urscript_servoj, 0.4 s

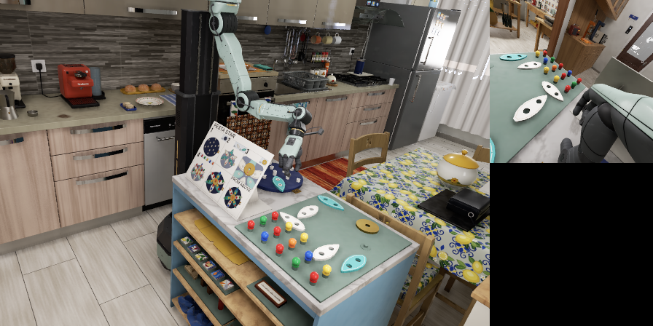R joints -6 28 73 -34 -86 81, 730 -35 129, 15 7 -99, 28 -96 -3, 34, tips 20 19 135, 21 93 136, 8 52 89, -13 48 80. Torso joints 816. Base. Camera 1628 -1123 812, -68 60 -43, 62 78 11
servoj([-0.1099, 0.4888, 1.2685, -0.5850, -1.4957, 1.4207])
rq_move(179)
set_thumb([0.020, 0.019, 0.135])
set_index([0.021, 0.093, 0.136])
set_middle([0.008, 0.052, 0.089])
set_ring([-0.013, 0.048, 0.080])
set_torso([0.816])
set_base([0.000, 0.000, 0.0000])

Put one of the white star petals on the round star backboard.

servoj([-0.0521, 0.5188, 1.2650, -0.4793, -1.3657, 1.0830])
set_thumb([0.020, 0.019, 0.134])
set_index([0.021, 0.094, 0.136])
set_base([0.000, 0.000, -0.0002])
